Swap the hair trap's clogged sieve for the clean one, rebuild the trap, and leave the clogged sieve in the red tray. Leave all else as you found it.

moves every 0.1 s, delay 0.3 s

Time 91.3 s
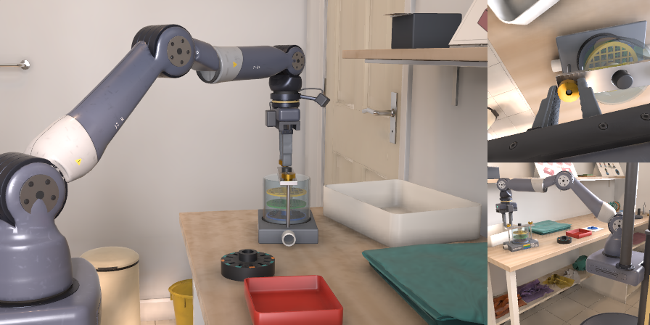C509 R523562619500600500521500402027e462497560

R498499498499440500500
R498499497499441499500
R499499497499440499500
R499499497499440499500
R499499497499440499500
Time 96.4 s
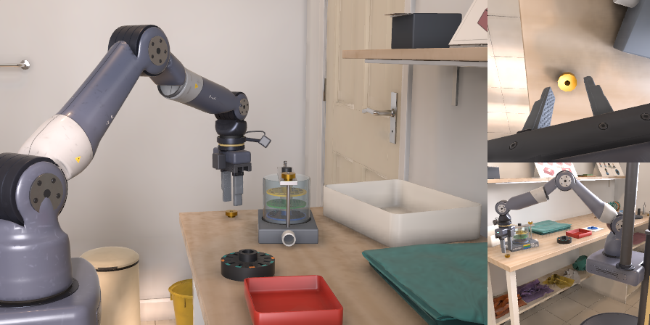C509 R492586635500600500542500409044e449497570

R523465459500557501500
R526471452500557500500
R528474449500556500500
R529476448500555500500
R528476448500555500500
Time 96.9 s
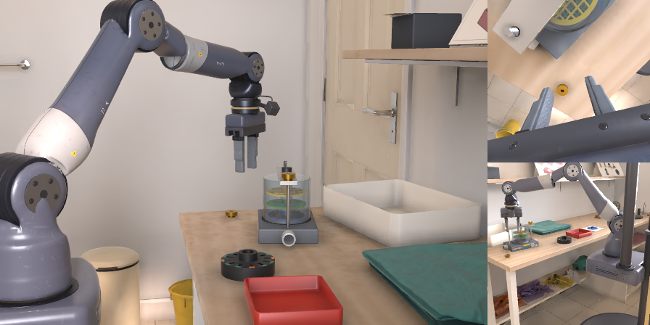C509 R502564619500600500443500418047e449485558

R527478449500554500500
R525483455500551500500
R520496465500548500500
R513509476500543499500
R506516487500533499500
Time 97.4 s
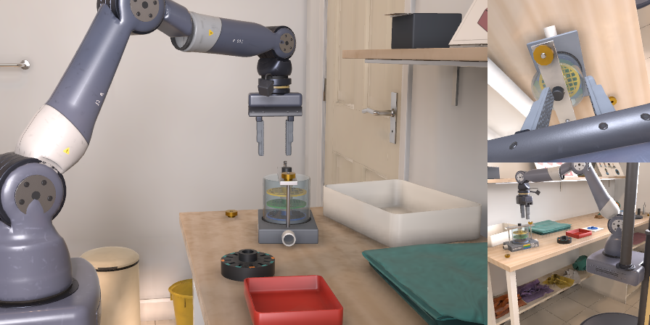C509 R517552592500600500400500506047e451478542

R502515495500521500500
R500509498500510500500
R500502499
R499499499500500500500
hold
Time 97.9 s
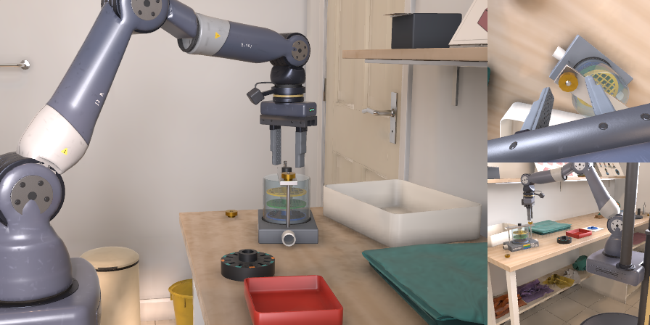C509 R522557583500600500422500563047e453478538

hold
R499504499
R499510499
R499513499
R499511500
R499506499
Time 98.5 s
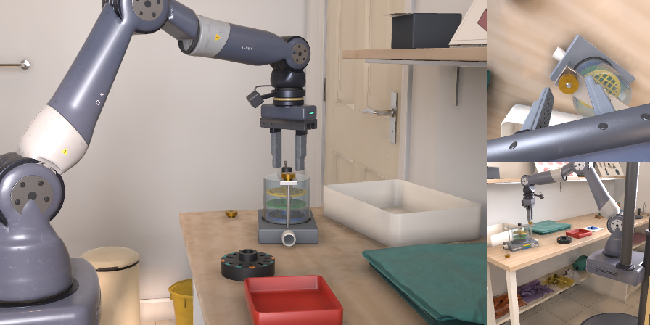C509 R522559583500600500423500563047e453478538

hold
R500499499
hold
R500499499500496500471
R500499499500476500500
R500499499500454500500
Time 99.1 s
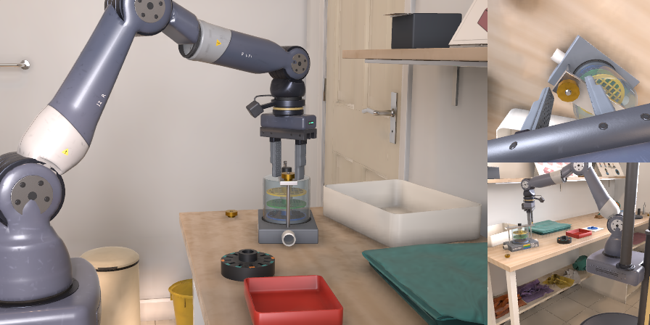C509 R522563583500600500423500563047e454479539

R500500499499444500500
R499500499499443499500
R499499499500442500500
R500498499500442500500
R500498499500443500500
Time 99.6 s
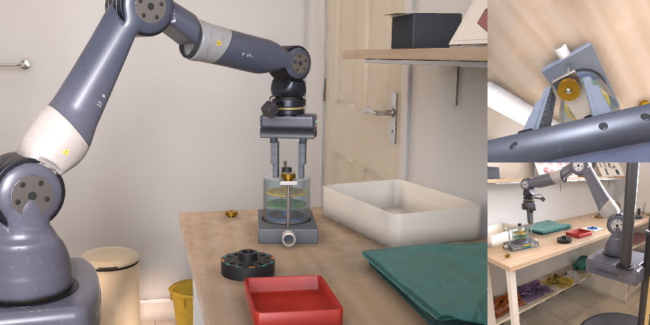C509 R523563583500600500401500512037e455479539

R500498499500443500500
R500498499499442500500
R500498499499441500500
R500498499499442500500
R500498499499442500500
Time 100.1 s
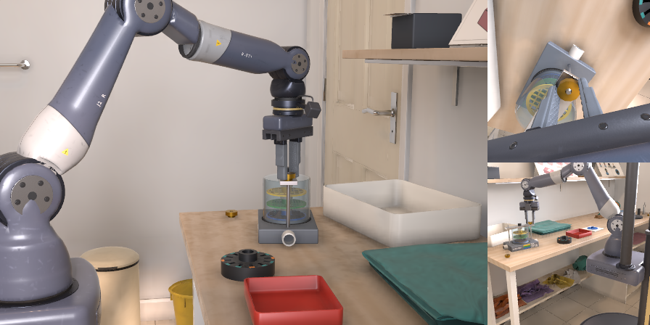C509 R522563583500600500442500419029e454479539

R500498499499443500500
R500498499499442500500
R500498499499442500500
R500498500499442499500
R500498500500442499500
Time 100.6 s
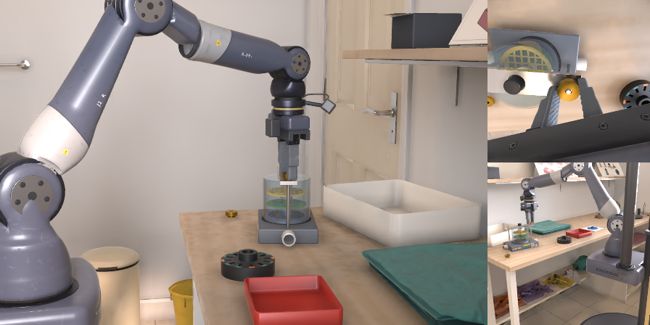C509 R522563583500600500545500411029e454479539

R500498500500443499500
R500498500500443499500
R500498500500442499500
R499498500499441499500
R499498500499442499500
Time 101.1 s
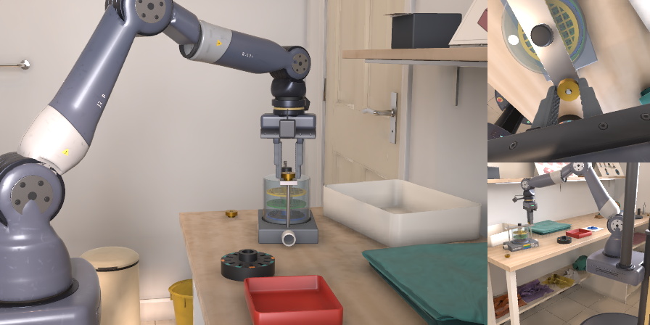C509 R522563583500600500600500497029e455479539

R499498500500443500500
R499498500500442500500
R499498500500441500500
R499498499500447500500
R499498499499467500500
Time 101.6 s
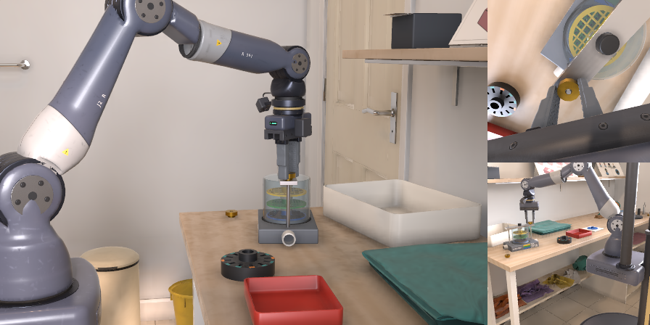C509 R523563583500600500550500587029e454479539

R499498499499487500500
hold
hold
R499499499500525500510
R499499499500550500508
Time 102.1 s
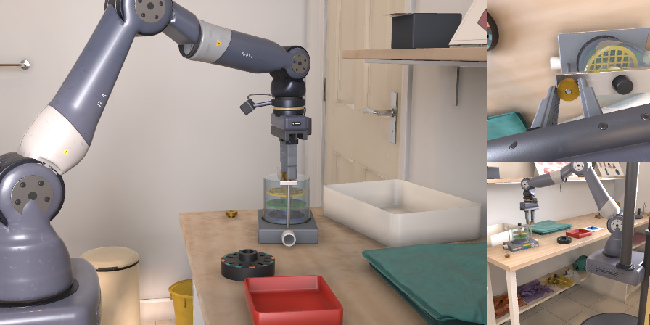C509 R523562583500600500478500598029e454479539

R499499499500559500500
R499499499500559500500
R499499499501560500500
R500499499501559500500
R500499499501561500500
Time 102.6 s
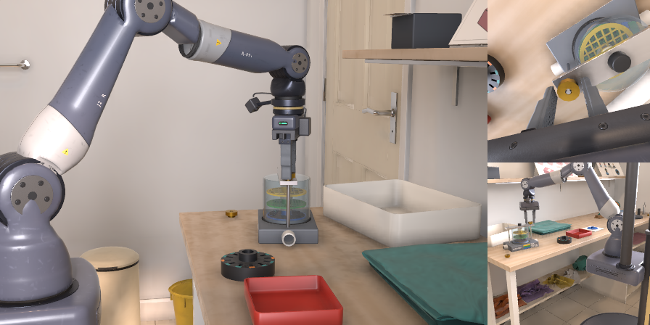C509 R523562583500600500535500594037e454479539

R499500499500561500500
R499500499500559500500
R499499499501561500500
R500499499501560500500
R500499499501559500500
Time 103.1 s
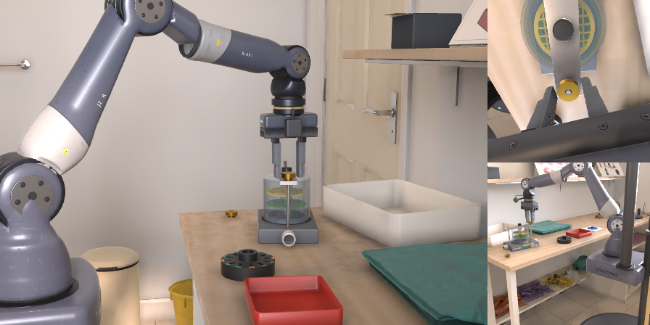C509 R523562583500600500600500510037e454479539

R499499499500560500500
R499499499500560500500
R499499499501560500500
R500499499501559500500
R500499499501559500500
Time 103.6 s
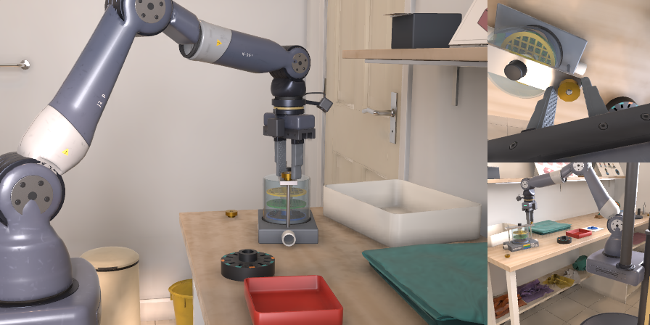C509 R523562583500600500552500414037e454479539

R499500499500559500500
R499499499500560500500
R499499499501560499500
R499499499501559499500
R499499499501560500500
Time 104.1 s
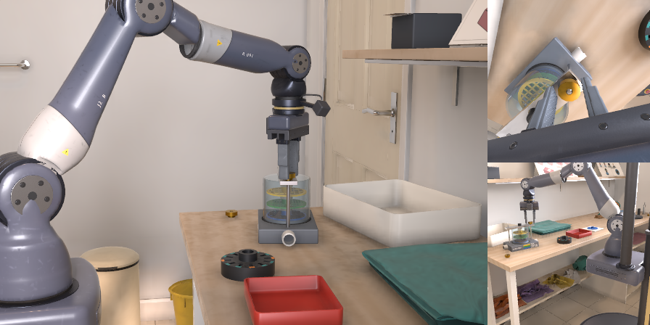C509 R523562583500600500445500416037e455479539

R500499499501560500500
R500499499500552500485
R499499499500510500500
R499500499500465500500
R499499499500444500500
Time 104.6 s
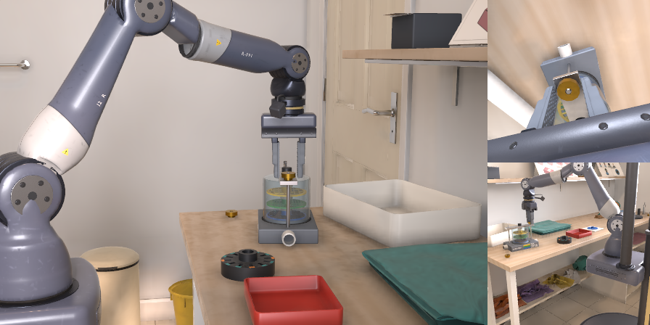C509 R523562583500600500401500513037e454479539

R500499499499440500500
R500499499499440500492
R500499499500440500500
R500499499500439500500
R500499499499440500500
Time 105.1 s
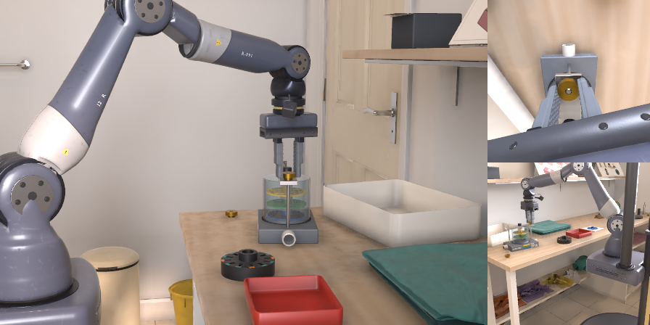C509 R522562583500600500407500464027e454479539

R500499499499440500500
R500499499499440500500
R500499499499440500500
R500499499499439500500
R500499499499439499500
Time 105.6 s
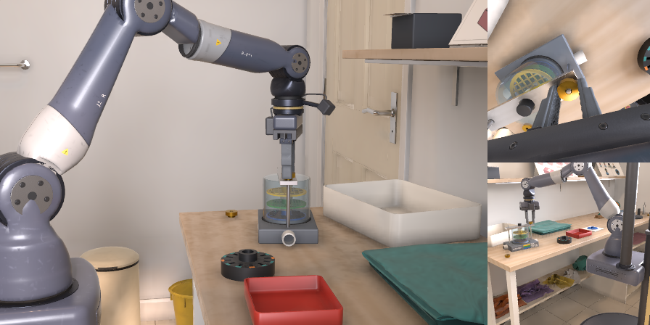C509 R522562583500600500492500400027e454479539

R500499499499441499500
R500499499499440499500
R500499500499440499500
R500499500499441499500
R500499500499440499500
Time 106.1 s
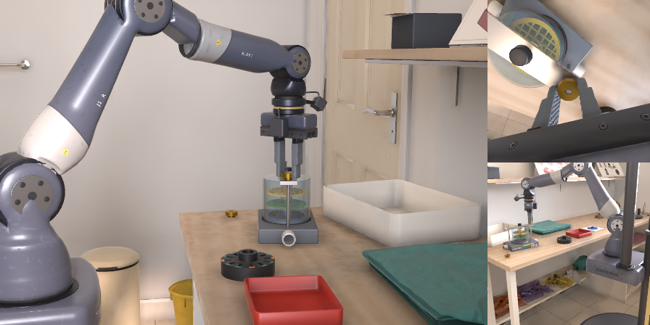C509 R522562583500600500586501449027e454479539

R500499500499440499500
R500499500500439499500
R499499500500440500500
R499499499500441500500
R499499499500440500500
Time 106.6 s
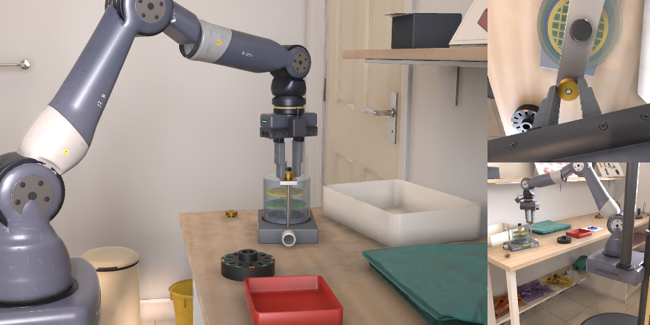C509 R523562583500600500583500555027e455479539

R499499499499444500500
R499499499499464500500
R499499499500487500500
hold
hold
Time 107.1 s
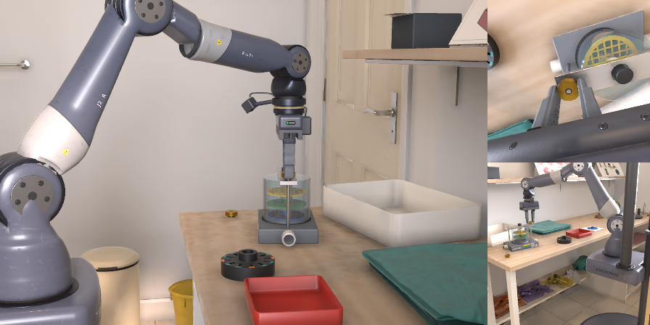C509 R523562583500600500490500599027e454479539

R499499499500525500510
R499499499500549500500
R499499499500559500500
R500499499500559499500
R500500499500559499500
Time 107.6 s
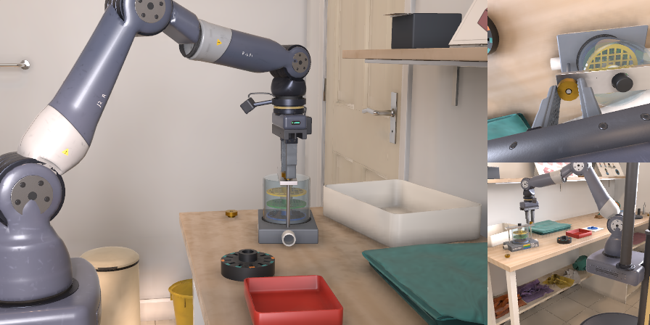C509 R523562583500600500492500600027e454479539

R499500499501560500500
R499499499501561500500
R500499499501559500500
R500499499501559500500
R499499499501559500500
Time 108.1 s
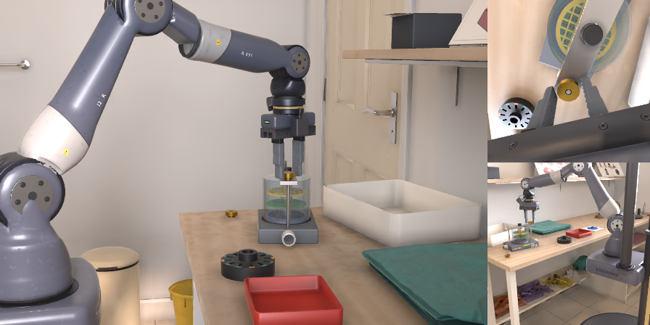C509 R523562583500600500586500551037e454479539

R499499499500559500500
R499499499500561500500
R500500499501560500500
R499499499501560500500
R499499499501560500500
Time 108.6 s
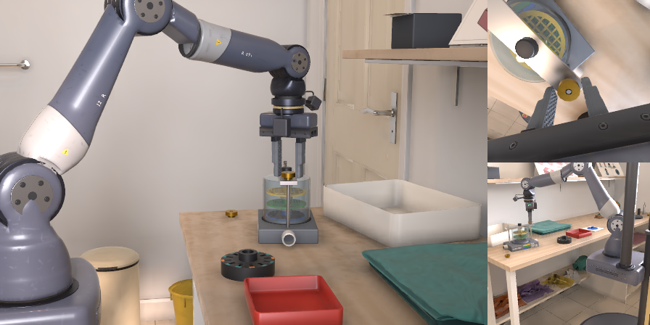C509 R523562583500600500584500445037e454479539

R499499499501560500500
R500499499501559500500
R500499499500559500500
R499499499500560500500
R499499499501560499500
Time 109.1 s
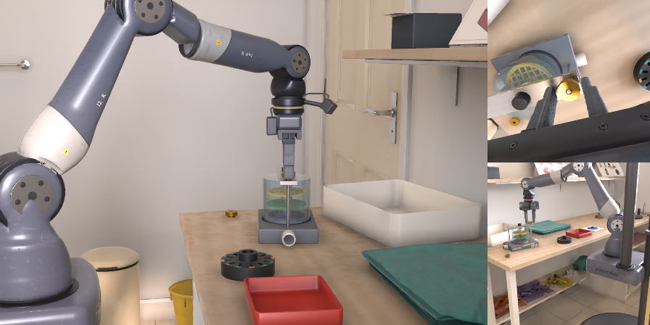C509 R522562583500600500487500401037e454479539

R499499499501559499500
R499500499501560500500
R500500499501560500500
R500499499500553500485
R499499499500510500500
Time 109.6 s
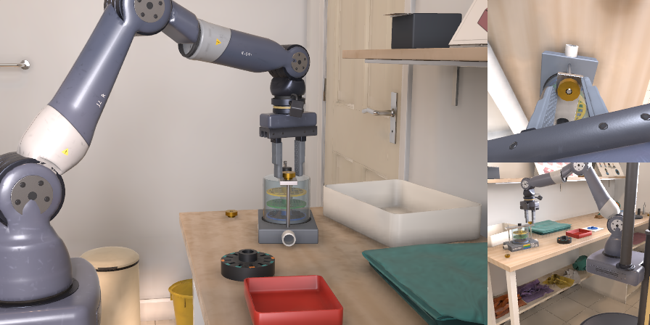C509 R523562583500600500405500469037e454478539

R499499499500466500500
R500499499500445500500
R500499499499439500500
R500499499499439500500
R500499499500439500490
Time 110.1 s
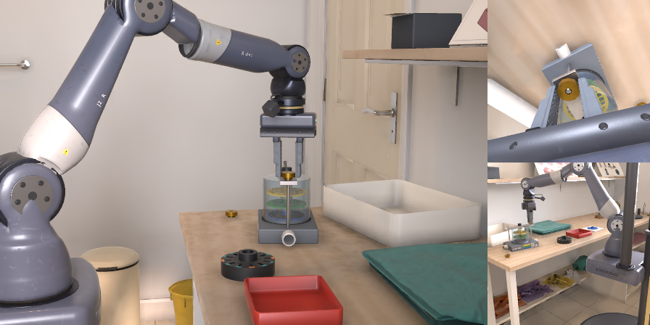C509 R523562583500600500400500509029e454479539

R500499499500440500500
R500499499499441500500
R500499499499440500500
R500499499499441500500
R500499499499440500500
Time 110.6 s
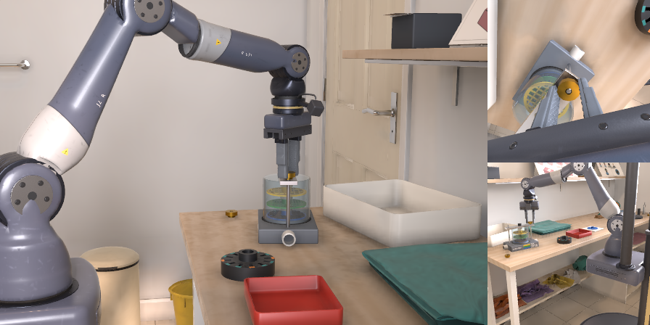C509 R522562583500600500449500414029e454478539

R500499499499440500500
R500499499499440499500
R500499499499439499500
R500499500499439499500
R500499500499440499500
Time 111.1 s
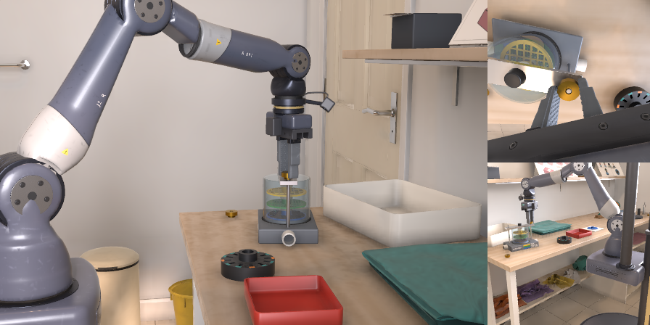C509 R522562583500600500555501416029e454479539

R500499500499441499500
R500499500499440499500
R500499500500440499500
R500499500500439500500
R500499500500440500500
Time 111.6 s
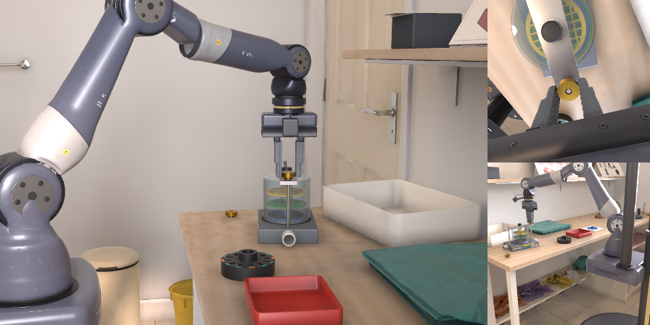C509 R523562583500600500599501513029e454479539

R499499500500440499500
R499499500500439500500
R499499499500444500500
R499499499500465500500
hold
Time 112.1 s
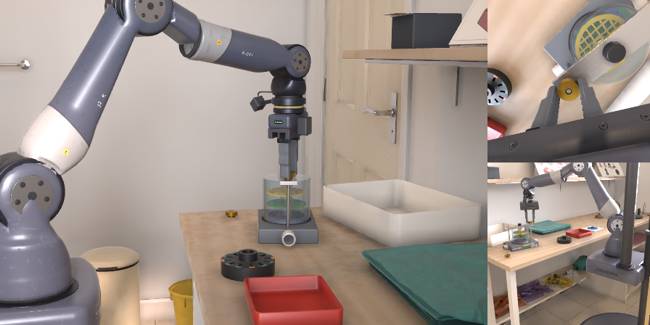C509 R523562583500600500532500595029e454479539

R499499499500498500500
hold
R499499499500504500510
R499499499500525500508
R499499499500547500500
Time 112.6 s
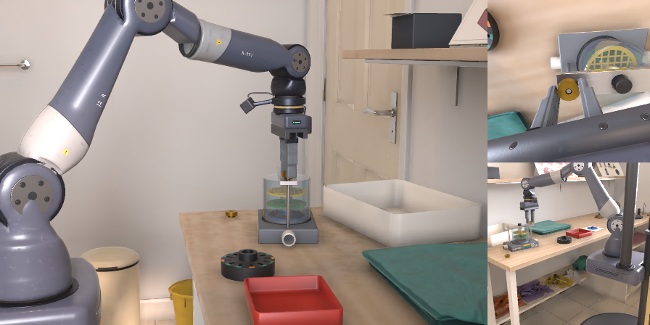C509 R523562583500600500478500598029e454479539

R500499499500557500500
R500500499500559500500
R499500499501559500500
R499499499501560499500
R499499499500560499500
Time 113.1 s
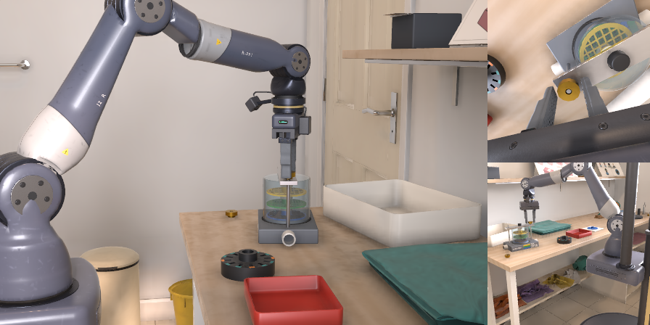C509 R523562583500600500536500593037e454479539

R499499499500559500500
R500499499501560500500
R500499499501560500500
R499499499501561500500
R499499499501560500500
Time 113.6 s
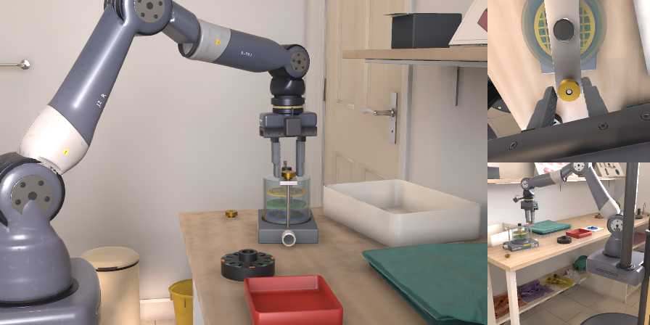C509 R522562583500600499600500509037e454479539

R499499499501560500500
R500500499501560500500
R500500499501560500500
R499499499500559500500
R499499499500560500500
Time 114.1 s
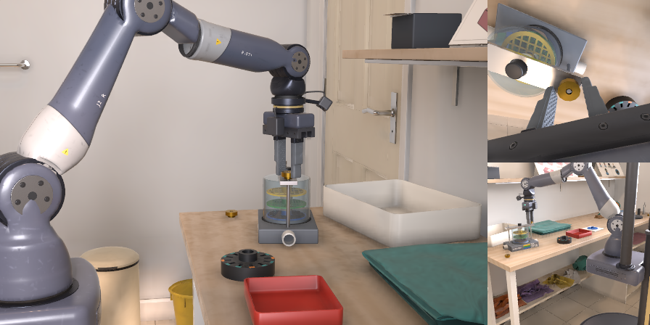C509 R522562583500600500552500414037e454478539

R499499499501560500500
R500499499501559499500
R500499499501559499500
R499499499501559500500
R499499499501561500500
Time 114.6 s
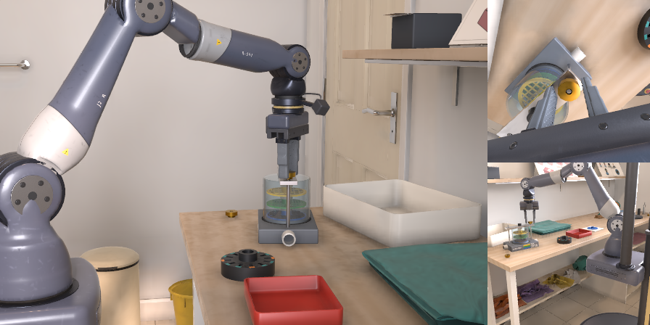C509 R522562583500600500445500417037e454479539

R499499499501561500500
R499499499500552500485
R500499499500510500500
R500500499500466500500
R499499499500444500500
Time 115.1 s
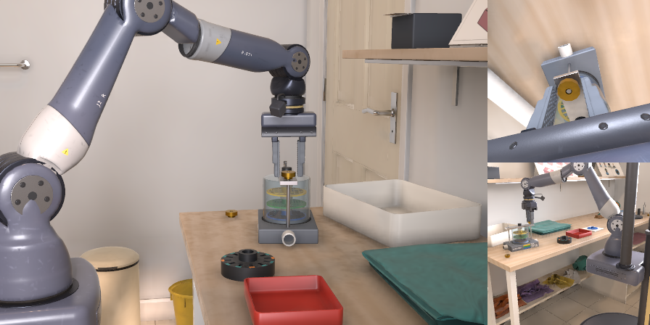C509 R522562583500600500401500513037e454478539

R500499499499440500500
R500499499499440500500
R500499499500440500492
R500499499500441500500
R500499499499440500500
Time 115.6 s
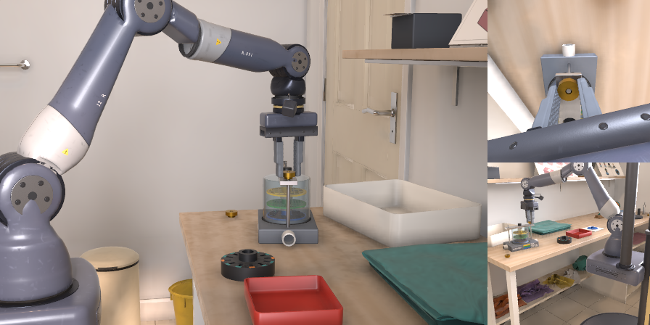C509 R522562583500600500407500464027e454479539

R500499499499440500500
R500499499499439500500
R500499499499440500500
R500499499499441500500
R500499499499440499500
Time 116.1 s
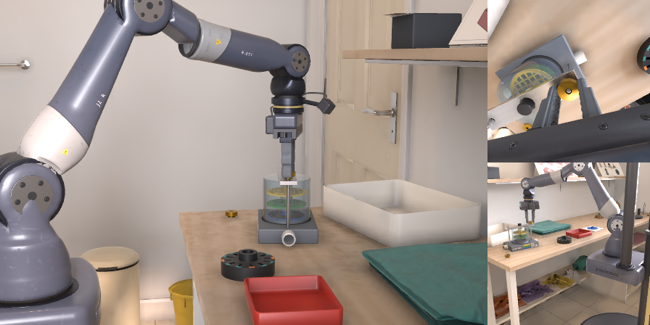C509 R522562583500600500492500400027e454478539

R500499499499440499500
R500499499499439499500
R500499499499440499500
R500499499499440499500
R500499500499439499500
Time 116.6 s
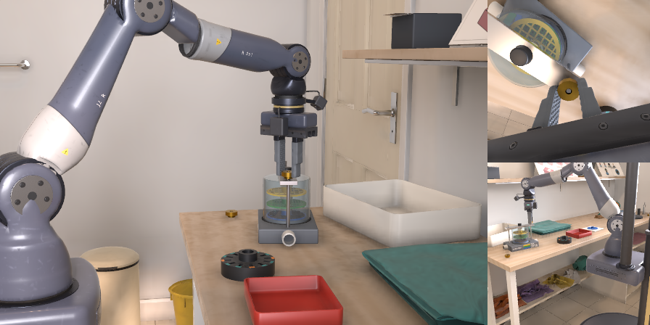C509 R522562583500600500586501449027e454478539

R500499500499439499500
R500499500500440499500
R499499499500441500500
R499499499499440500500
R499499499499440499500
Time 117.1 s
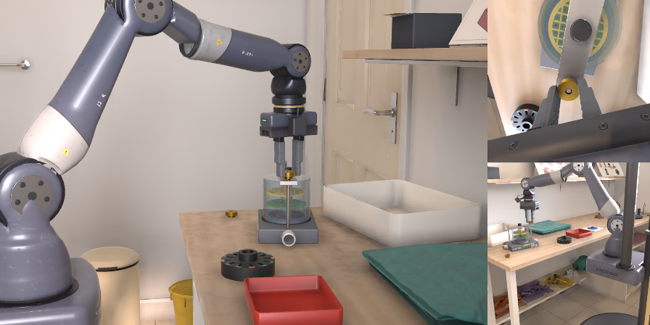C509 R523562583500600500583500556027e454479539

R499499499499443500500
R499499499500464500500
hold
R499500499500498500500
hold
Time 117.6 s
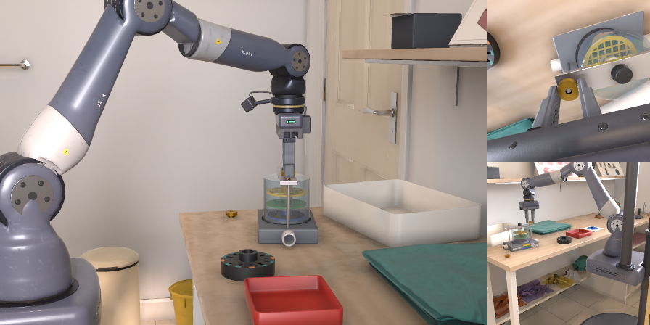C509 R523561583500600500489500599027e454478539

R499500499500504500510
R499500499500525500500
R499499499500547500500
R500499499500558500500
R500499499501560500500
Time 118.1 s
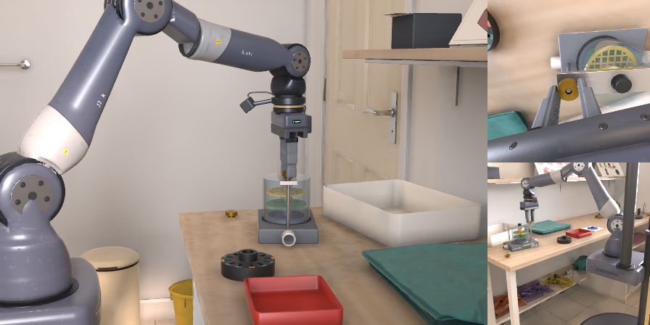C509 R523562583500600500480500598028e454478539

R499499499501561500500
R499499499500560500500
R499499499500559500500
R500499499501560499500
R500499499501560499500
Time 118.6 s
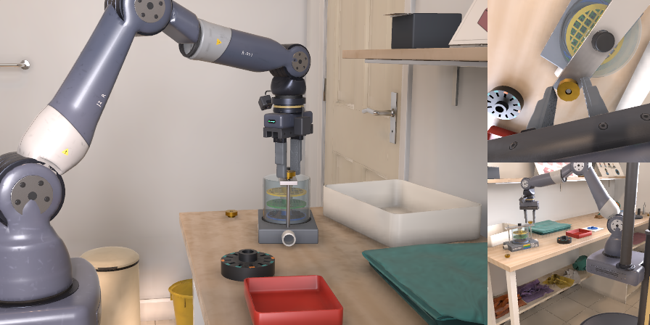C509 R523562583500600500573500569037e454478539

R499499499501561500500
R499499499501559500500
R499499499500559500500
R500500499500560500500
R500500499501560500500
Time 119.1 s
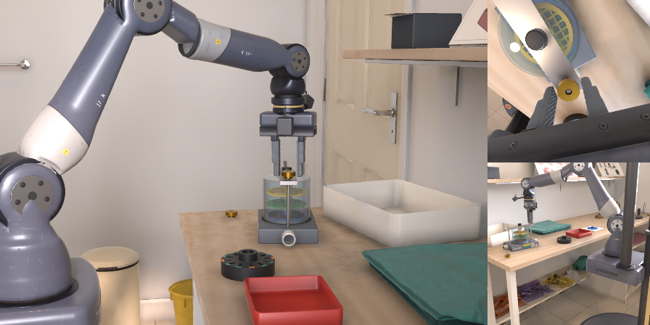C509 R523562583500600500593500464037e454478539

R499499499501560500500
R499499499501560500500
R499499499501560500500
R500499499501561500500
R500499499501560500500
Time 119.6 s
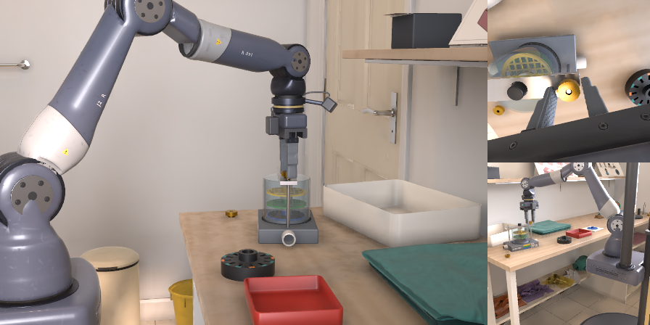C509 R523562583500600500510500400037e454479539

R499499499500560500500
R499499499500559500500
R499499499501560499500
R500500499501560499500
R499499499500552500485
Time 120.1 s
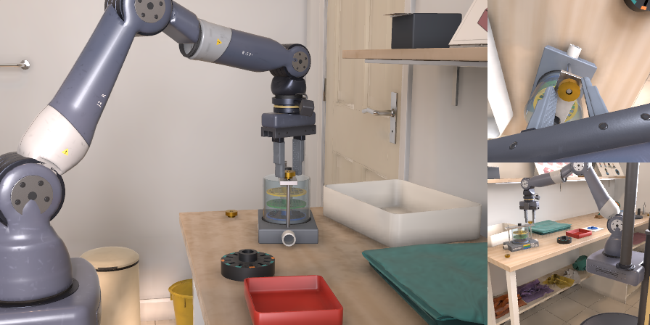C509 R523562583500600500415500448037e454479539

R499499499500510500500
R499499499500465500500
R500499499500444500500
R500499499500440500500
R500499499499441500500
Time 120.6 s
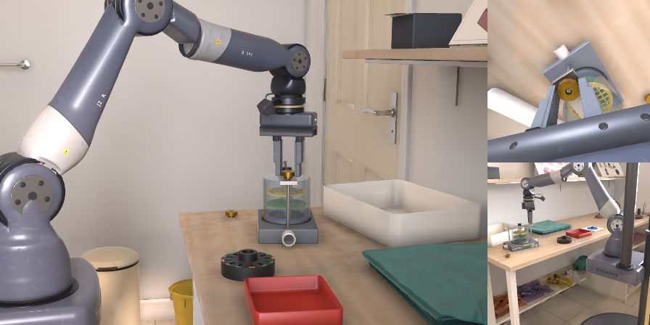C509 R522562583500600500404500527029e454478539

R499499499499440500490
R499499499499440500500
R499499499499440500500
R499499499499440500500
R500499499499439500500
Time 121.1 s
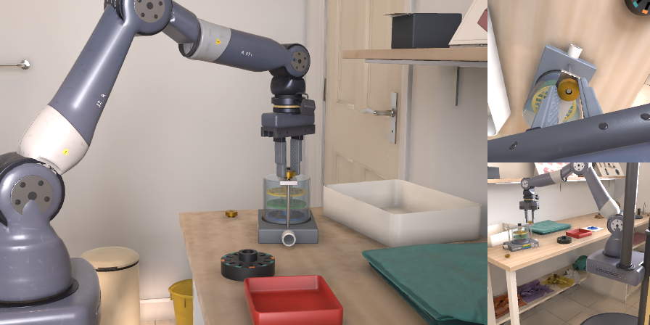C509 R523562583500600500431500428028e454478539

R500499499499439500500
R500499499499440500500
R500499499499440500500
R500499499499441500500
R500499499499440499500
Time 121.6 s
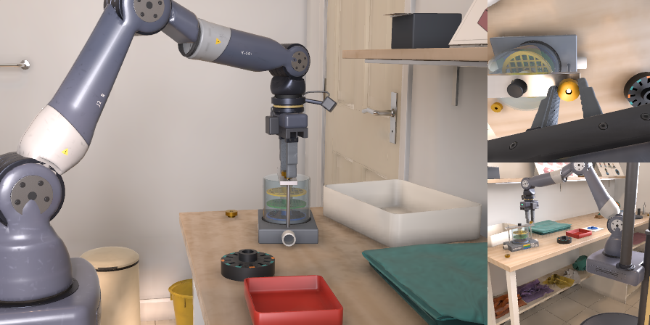C509 R522561583500600501535500406028e454478539

R499499499499439499500
R499499499499440499500
R500499499499440499500
R500499499500440500500
R500498499500441500500
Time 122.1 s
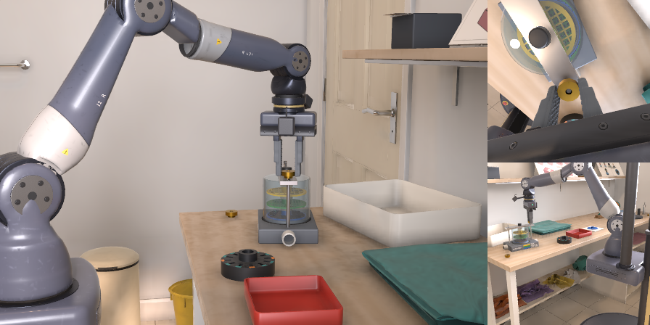C509 R522561583500600500600500491028e454479539

R499498499500441500500
R499497499500440500500
R499497499499441500500
R499496499499444499500
R499497499500464500500
